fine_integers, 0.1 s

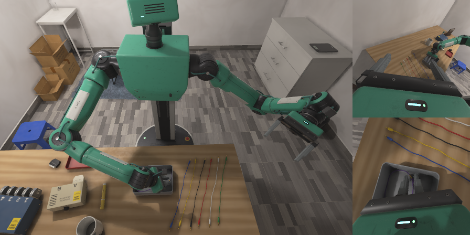R 502 67 29, -24 54 -81, 91 42 0, 16. L 499 483 403, 58 -70 -41, -73 -67 11, 110. Camera 808 118 923, -64 -1 -77, -2 100 0
50206,6716,2923,-13906,-21665,-4576,1570,49946,48295,40336,21097,-8406,12893,11000

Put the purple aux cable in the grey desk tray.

50525,5957,5798,-13959,-21558,-4666,1570,49954,48283,40338,21100,-8418,12905,11000
